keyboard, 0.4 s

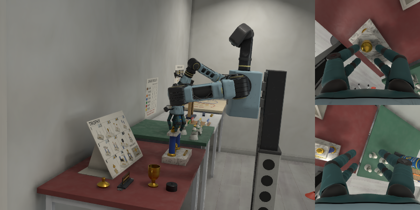R 154 223 2134, -37 91 21, -8 -25 96, 48, tips 19 -32 131, 19 32 131, -19 33 131, -19 -33 131. L 128 388 1821, 0 100 0, -57 0 82, 34, tips 18 25 131, 19 -25 131, -19 -24 131, -19 24 131. Base. Camera 587, 1 14 99, 100 -6 0

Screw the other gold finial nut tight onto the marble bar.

L> a14 w5 q49
